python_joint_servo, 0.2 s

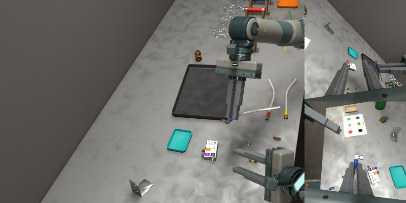R joints 68 -2 -54 82 -107 87 -8, 603 224 187, -4 59 -81, 98 -14 -15, 9. L joints -6 36 29 135 -113 68 54, 534 378 173, 83 -41 -38, 13 -52 84, 39. Torso joints 724. Camera 306 1067 1011, 43 -64 -64, -88 -45 -15
right.servo_j([1.181, -0.038, -0.936, 1.430, -1.862, 1.520, -0.135])
right.gripper.move(0.009)
left.servo_j([-0.109, 0.632, 0.508, 2.354, -1.965, 1.188, 0.946])
left.gripper.move(0.039)
torso.move(0.724)

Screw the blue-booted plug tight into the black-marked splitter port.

right.servo_j([1.111, -0.105, -0.946, 1.466, -1.969, 1.418, 0.106])
right.gripper.move(0.000)
